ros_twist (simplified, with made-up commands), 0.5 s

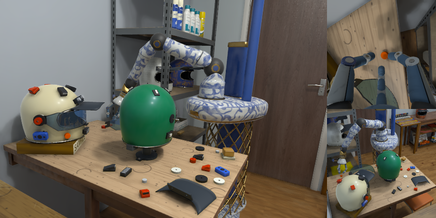R 459 -454 54, 43 -18 -89, -82 34 -46, 36, tips 0 -26 147, 22 13 147, -22 13 147. Base. Camera 1078 852 429, -61 -77 -21, -79 61 5

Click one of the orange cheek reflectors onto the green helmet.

twist: {linear: {x: 0.011, y: -0.002, z: -0.023}, angular: {x: 0.00, y: 0.01, z: -0.01}}
gripper: {position: 0.036}
thumb: {thumb_x: 0.000, thumb_y: 0.000, thumb_z: 0.000}
index: {index_x: 0.000, index_y: 0.000, index_z: 0.000}
middle: {middle_x: 0.000, middle_y: 0.000, middle_z: 0.000}
cmd_vel: {linear: {x: 0.000, y: 0.000}, angular: {z: 0.000}}
